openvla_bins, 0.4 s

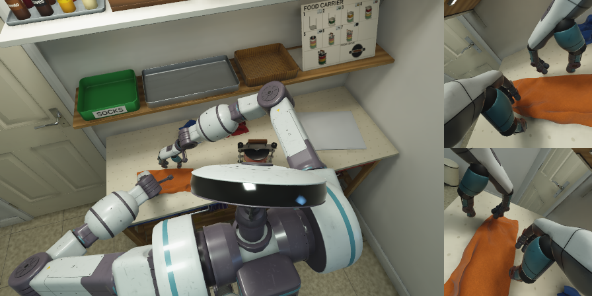R -267 93 1373, 4 58 81, -99 -8 10, 49, tips 21 23 154, 30 93 155, 6 93 154. L -352 204 1291, 3 58 82, 64 62 -46, 50, tips 21 -23 153, 30 -93 154, 6 -93 154. Base. Camera 2036, -2 -58 -81

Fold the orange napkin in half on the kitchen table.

111 129 137 126 100 89 106 128 128 128 128 128 128 128 128 128 145 125 139 127 98 85 107 128 128 128 128 128 128 128 128 128 128 128 128
